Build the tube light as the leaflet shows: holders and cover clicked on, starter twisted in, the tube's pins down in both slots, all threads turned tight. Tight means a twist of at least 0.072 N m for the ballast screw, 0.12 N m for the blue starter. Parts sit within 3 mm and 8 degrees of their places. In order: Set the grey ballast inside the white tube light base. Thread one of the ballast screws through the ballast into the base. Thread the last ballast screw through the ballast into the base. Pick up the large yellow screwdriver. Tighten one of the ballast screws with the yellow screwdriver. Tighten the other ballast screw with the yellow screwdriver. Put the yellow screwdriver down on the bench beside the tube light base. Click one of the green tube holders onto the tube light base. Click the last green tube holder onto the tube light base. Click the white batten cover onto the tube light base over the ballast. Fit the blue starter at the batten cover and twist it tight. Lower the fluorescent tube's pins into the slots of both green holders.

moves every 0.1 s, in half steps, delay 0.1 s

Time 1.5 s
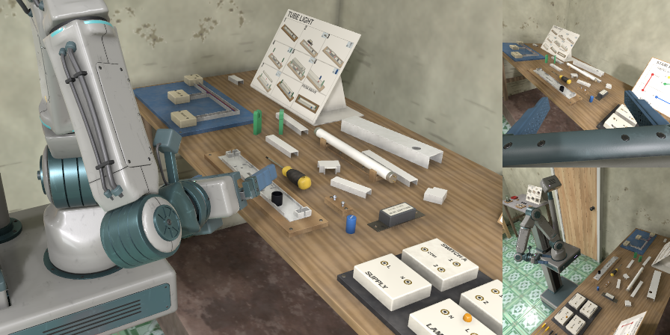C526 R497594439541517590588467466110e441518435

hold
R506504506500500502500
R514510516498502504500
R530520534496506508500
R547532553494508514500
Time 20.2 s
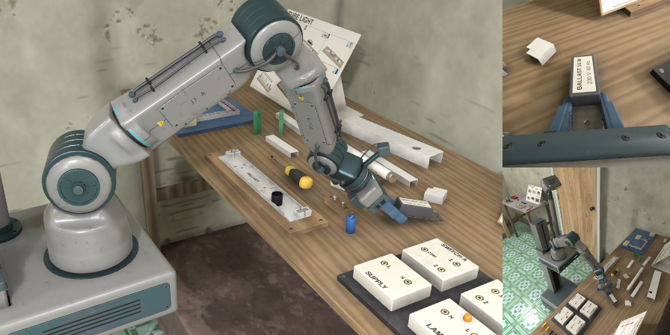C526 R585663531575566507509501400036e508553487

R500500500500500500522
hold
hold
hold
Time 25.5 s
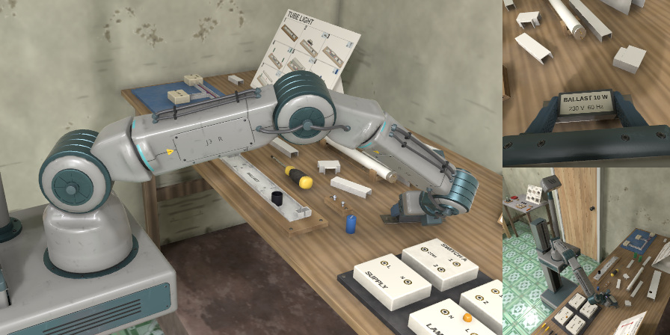C526 R592662533493564576600500510076e522580473

R498472502
R486464510498504502500
R470456522496508502500
R450450537494512502500
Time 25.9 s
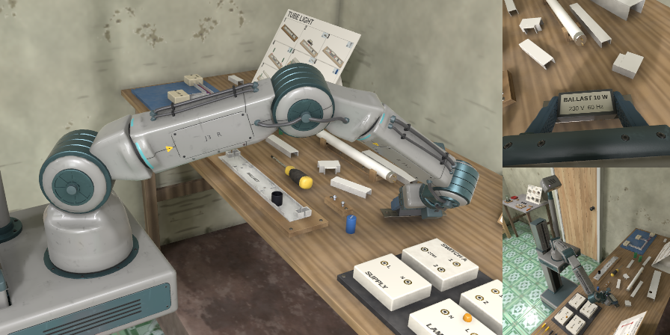C526 R591658534493565576600501508076e521575474

R431446549492516502500
R419444559492520504500
R415442561490520504500
R415444561490520504500
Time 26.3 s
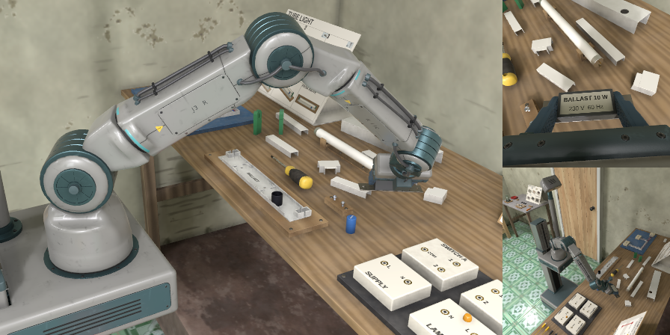C526 R577647544501568573600502496076e510554478

R413446561492522504500
R411454557492526504500
R409462553492528502500
R405472551492532502500
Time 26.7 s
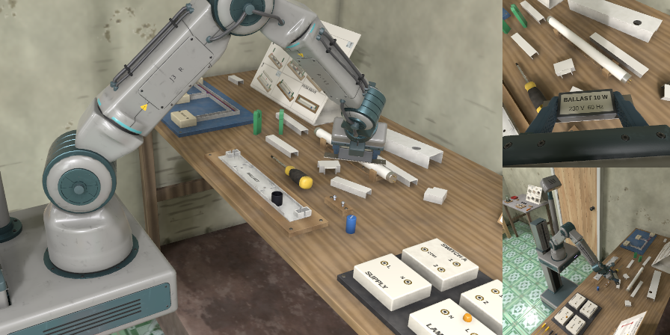C526 R559636557512573567598504479076e494537485

R403480547494536502500
R418486539496532500500
R438492527496524500500
R448494523498520500500
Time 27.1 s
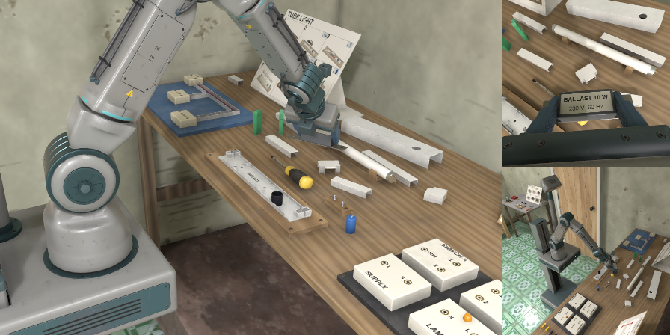C526 R540632567527576559589503455076e478526489

R448496523498520500500e500496476
R448500517498520500500e528508458
R452502513500520500500
R454500515504520498500
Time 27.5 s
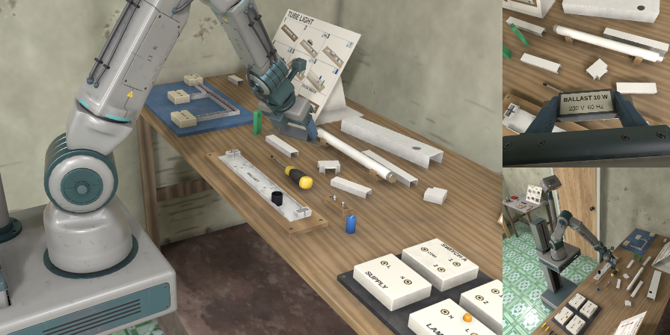C526 R528632572536578552581501442076e477525486

R446506515502522498500
R436528507502532496500
R426552501504540494500
R432564495506540492500
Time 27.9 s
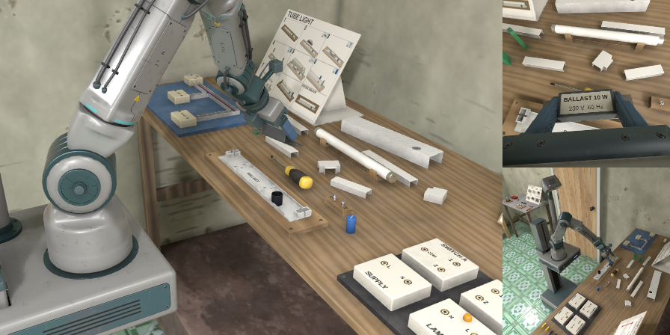C526 R517634574547576546569501428076e480527487

R446564491506532492500
R466552492504522494500
R482540494502512498500
R494524496
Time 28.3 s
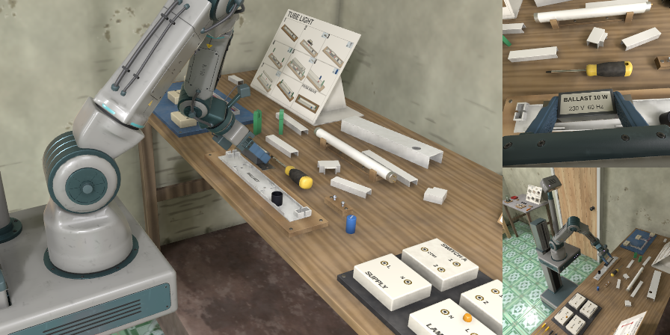C526 R505647574561571536550501413076e487536501

R500512498
R500504498
hold
hold
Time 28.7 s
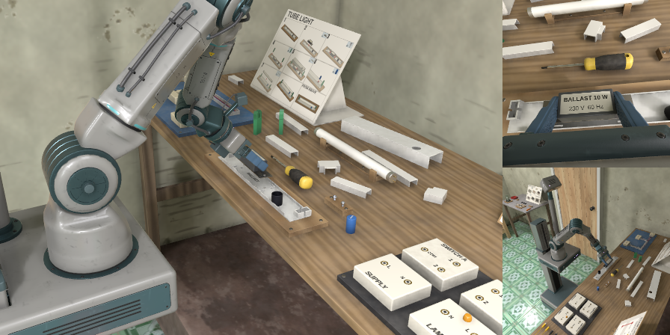C526 R505651573561571535548502412076e489539503

hold
R500502500500500498500
R500508500
R500516500502500498500
R500520500502502496500
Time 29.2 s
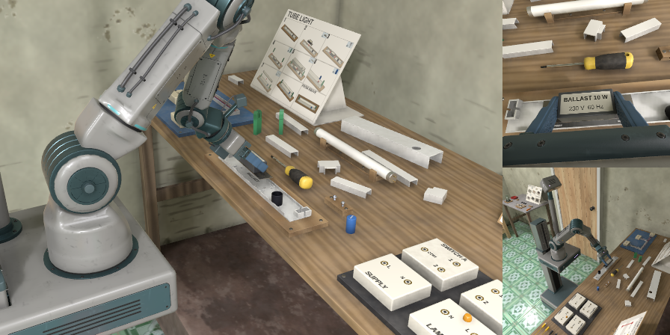C526 R505652573562570535548501412076e489540504

R500518498
R500512500502500498500
R500510498
R500510498
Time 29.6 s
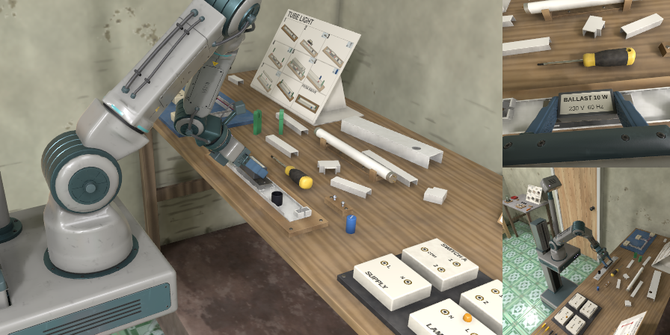C526 R505656573563569536548502412076e492544507

R500506498
R502500494
R502500494498500498500
R500500498496500498500
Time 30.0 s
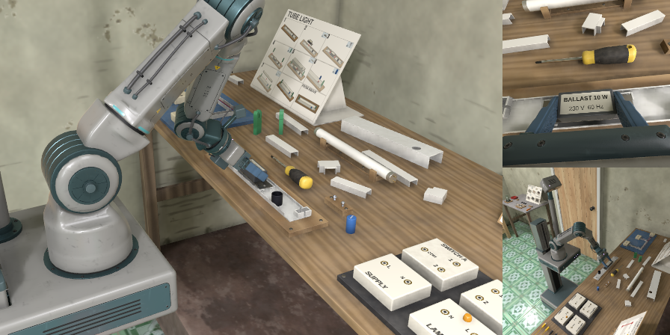C526 R505658573563569536548502412076e493545507

R502500500
R504500502498500498500
R504500500500500494500
R502500500504502490500
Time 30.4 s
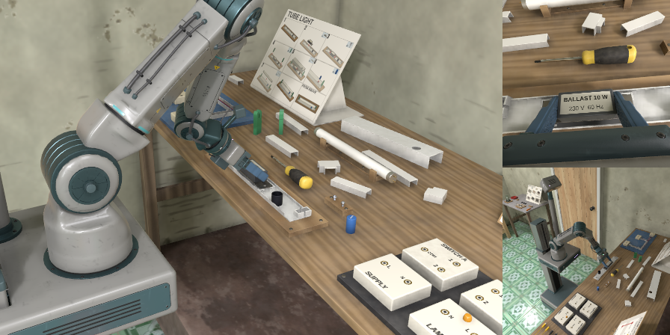C526 R505658573564569535548500413076e492546508

R502500500506502488500e508518514
R500500500506502490500
R500500500
R500502500
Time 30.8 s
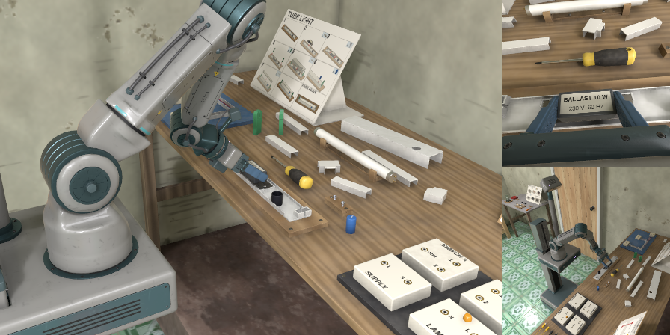C526 R505658573568563537548500412076e494549511

R500500500500500498500
hold
hold
R500502500500500498516
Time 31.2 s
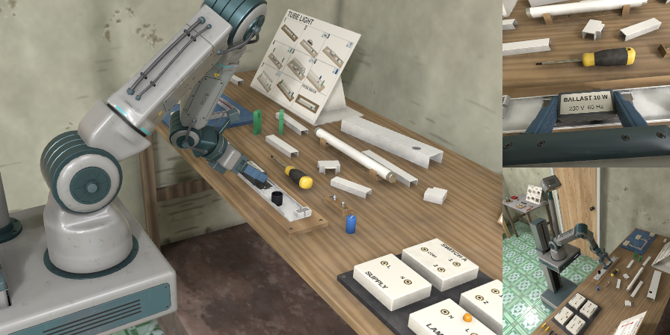C526 R505658573569562538548500412076e494549511

hold
R500502500498500500500
hold
hold
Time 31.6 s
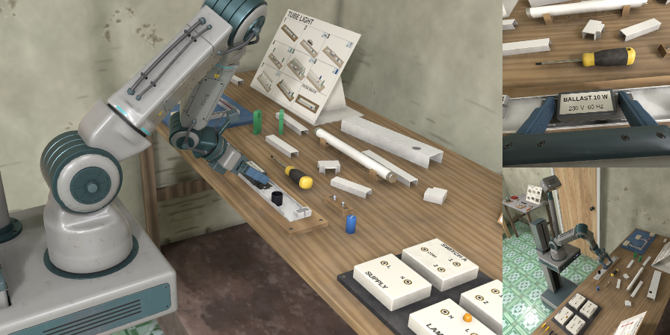C526 R505659573569562537548500412092e494550512

R500500500
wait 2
R500496500
R500490500
R500478500
